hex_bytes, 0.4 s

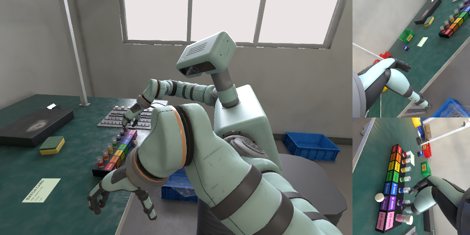R -199 403 727, -32 91 27, -72 -5 -69, 17, tips 13 18 104, 13 61 105, 5 36 62. L -87 301 235, 0 100 0, 98 0 -20, 81, tips 13 10 103, 18 -89 104, 3 -90 105. Base. Camera 494, 1 44 90, 100 -1 0

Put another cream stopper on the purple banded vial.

91E77F84A710583527DC58038247F77FE7E87FC8058007F3800800800800800800000800800800800800800800800800800800800
